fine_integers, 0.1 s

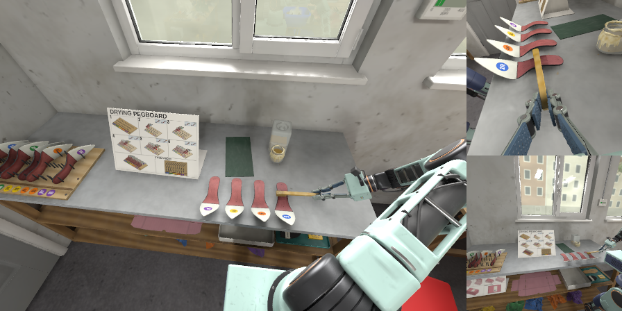R 443 -173 41, 2 80 -60, 100 3 8, 13. Base. Head 6 49. Camera -2 143 763, 66 7 -75, 10 -99 0
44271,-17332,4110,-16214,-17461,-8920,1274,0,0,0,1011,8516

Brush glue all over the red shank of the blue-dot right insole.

44316,-20745,4110,-16264,-17521,-8881,914,0,15,-1,982,8502
